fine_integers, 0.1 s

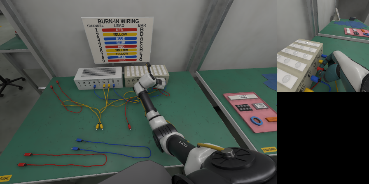R 589 -433 873, 56 -18 -81, -30 -95 0, 0, tips 17 36 124, 18 58 125, 7 45 63, -10 43 56, -22 42 51. Base. Head -25 44. Camera 87 -38 1435, 62 -30 -73, -42 -91 2
58873,-43342,87256,28698,-4445,9269,4,1714,3641,12368,1823,5813,12472,685,4477,6317,-978,4293,5576,-2186,4167,5121,0,0,0,-4366,7692

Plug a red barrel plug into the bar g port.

59307,-43299,87270,28406,-5287,9157,0,2201,6743,10817,2237,2718,10775,683,4484,6319,-985,4307,5537,-2125,4097,5155,-2,-10,3,-4347,7692
